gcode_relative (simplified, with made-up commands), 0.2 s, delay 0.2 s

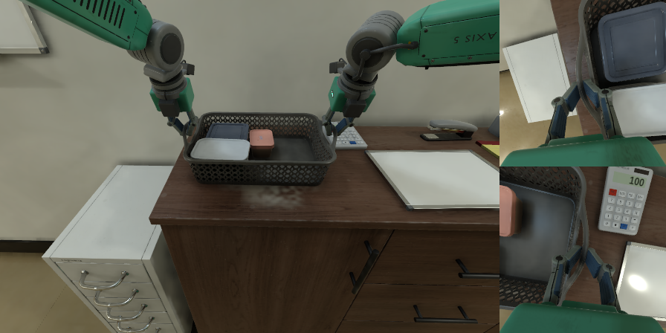R 638 -205 892, 37 1 -93, -3 -100 -2, 7. L 646 157 887, 35 -2 -94, -4 -100 0, 4. Base. Head 0 36. Camera 131 -1 1154, 81 0 -59, 0 -100 0

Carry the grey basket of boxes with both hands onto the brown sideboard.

T1 G91 G1 X0.1 Y0.0 Z1.0 A0.0 B0.0 C0.0 S18.4
T2 G91 G1 X0.0 Y0.0 Z0.0 A0.0 B0.0 C0.0 S19.0
